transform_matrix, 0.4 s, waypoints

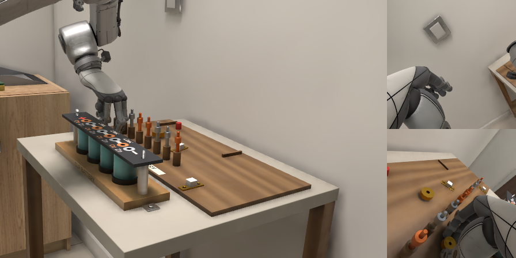R 566 66 27, 0 -1 -100, 24 -97 0, 17, tips 16 35 134, 26 67 136, 6 68 135, -11 44 67. L 540 342 305, 0 0 -100, -100 0 0, 104, tips 9 10 133, 25 -112 135, 6 -113 135, -11 -113 131. Base. Camera 111 -868 343, 58 76 -28, 81 -59 7
right matrix: 0.970 0.243 -0.001 0.566 0.243 -0.970 -0.005 0.066 -0.002 0.005 -1.000 0.027; gripper: 0.017; thumb: 0.016 0.035 0.134; index: 0.026 0.067 0.136; middle: 0.006 0.068 0.135; ring: -0.011 0.044 0.067
left matrix: 0.000 -1.000 -0.002 0.540 -1.000 0.000 -0.001 0.342 0.001 0.002 -1.000 0.305; gripper: 0.104; thumb: 0.009 0.010 0.133; index: 0.025 -0.112 0.135; middle: 0.006 -0.113 0.135; ring: -0.011 -0.113 0.131
base: 0.000 0.000 0.000

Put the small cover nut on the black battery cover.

right matrix: 0.970 0.241 0.001 0.566 0.241 -0.970 -0.008 0.066 -0.001 0.008 -1.000 0.032; gripper: 0.002; thumb: 0.017 0.045 0.131; index: 0.025 0.062 0.134; middle: 0.006 0.062 0.134; ring: -0.011 0.045 0.063
left matrix: 0.000 -1.000 -0.001 0.539 -1.000 0.000 0.000 0.343 0.000 0.001 -1.000 0.305
base: 0.000 0.001 0.000
